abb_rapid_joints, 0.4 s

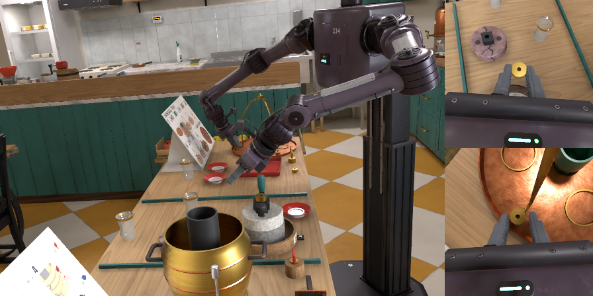R joints 41 64 -69 49 -84 -17 57, 269 -614 37, -48 -15 -87, -30 95 0, 32. L joints 70 58 -92 98 -29 -4 -104, 592 153 192, 49 -51 -71, -72 -70 0, 22. Torso joints 818. Base. Camera 1009 1233 651, -33 -90 -30, -92 37 -10
T_ROB_R: MoveAbsJ [41.0,64.4,-68.5,48.6,-83.7,-16.7,56.7], vmax, fine, tool0;
T_ROB_R: g_MoveTo 32.5;
T_ROB_L: MoveAbsJ [70.3,57.8,-91.5,97.6,-28.5,-3.6,-104.2], vmax, fine, tool0;
T_ROB_L: g_MoveTo 22.4;
Set_torso [818.1];
Set_base [0.0,0.0,0.0];

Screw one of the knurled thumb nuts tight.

T_ROB_R: MoveAbsJ [40.1,65.9,-68.7,52.0,-82.7,-17.3,55.9], vmax, fine, tool0;
T_ROB_R: g_MoveTo 31.4;
T_ROB_L: MoveAbsJ [70.3,57.8,-91.5,97.7,-28.5,-3.6,-104.2], vmax, fine, tool0;
T_ROB_L: g_MoveTo 13.3;
Set_base [0.0,0.1,0.0];
